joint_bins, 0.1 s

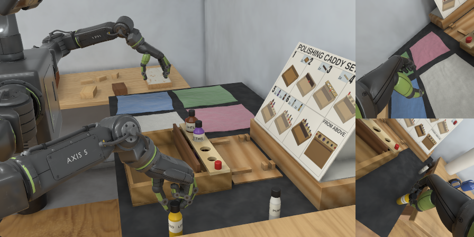R joints 86 98 -86 137 70 -58 34, 356 -335 118, 0 0 -100, 98 18 0, 14, tips 15 32 124, 24 60 125, 6 62 125, -10 40 60, -21 40 54. L joints 89 87 -74 114 -101 71 -152, 439 406 190, 0 0 -100, -100 0 0, 65, tips 15 -7 124, 21 -87 125, 4 -87 125, -13 -87 122, -28 -90 109. Torso joints 374. Base. Camera 244 -988 591, 18 91 -39, 98 -21 -5

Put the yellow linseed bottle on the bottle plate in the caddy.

128 128 128 128 128 128 128 0 128 128 128 128 128 128 128 128 128 128 128 128 128 128 128 128 128 128 128 128 128 128 173 128 128 128 128 128 128 128 128 128 128 128 128 128 128 128 128 128 128 128
